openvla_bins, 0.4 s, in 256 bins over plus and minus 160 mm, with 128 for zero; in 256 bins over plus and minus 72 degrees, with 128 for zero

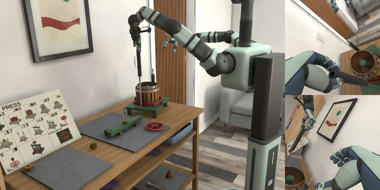R 189 -327 1844, -42 88 -24, -85 -47 -25, 60, tips 12 3 105, 17 75 105, 4 75 106, -10 76 102. L -24 -272 1578, 4 96 28, -3 28 -96, 15, tips 13 -25 104, 20 -51 105, 5 -54 105, -8 -36 46. Base. Camera 643, -5 -95 -30

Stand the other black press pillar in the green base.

128 128 128 128 128 128 189 128 128 128 128 128 128 128 128 128 128 128 128 128 130 129 129 151 134 1 128 128 128 128 128 128 128 128 128 128 128 128 128 128 128
